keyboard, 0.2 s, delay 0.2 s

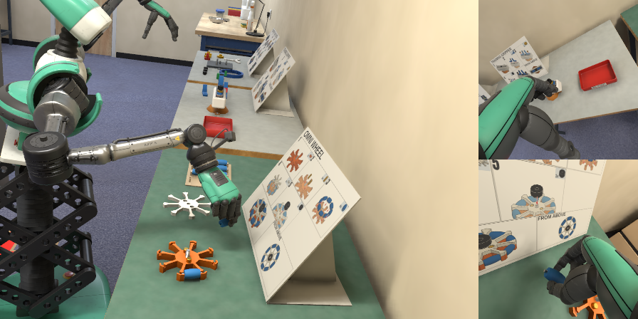R 46 593 1049, 11 99 12, 68 1 -73, 8, tips 16 30 124, 15 61 125, 7 45 63, -11 43 56, -22 41 51. L -268 315 1911, 0 100 0, -94 0 -33, 96, tips 15 12 123, 21 -106 124, 4 -106 125, -13 -107 122, -28 -104 102. Base. Camera 663, 5 38 92, 99 -13 0

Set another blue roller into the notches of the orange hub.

R> a11 f7 s44 i1 q6 l1 x8
